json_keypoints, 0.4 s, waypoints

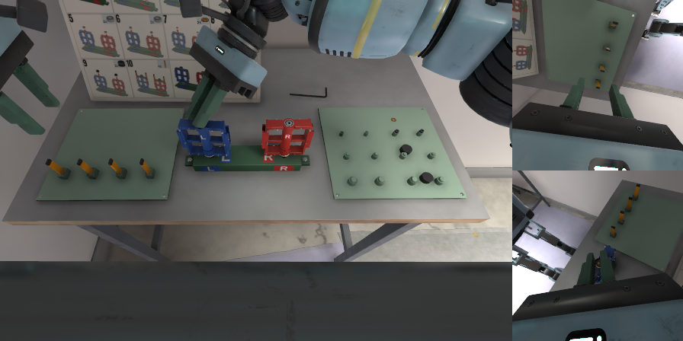R 466 96 137, -46 55 -70, 76 65 0, 11. L 448 324 165, 0 1 -100, -100 0 0, 45. Base. Head 0 60. Camera 190 0 441, 50 0 -87, 0 -100 0
{"right": {"points": [522.0, 30.5, 221.0, 454.7, 86.2, 137.2, 478.2, 106.2, 137.4]}, "left": {"points": [448.2, 322.3, 285.2, 415.5, 323.8, 165.3, 480.4, 324.0, 165.2]}, "base": [0.0, 0.0, 0.000], "head": [0.001, 1.049]}

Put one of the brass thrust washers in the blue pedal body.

{"right": {"points": [522.1, 30.6, 215.1, 455.1, 86.5, 131.4, 477.9, 106.0, 131.5]}, "head": [0.003, 1.048]}
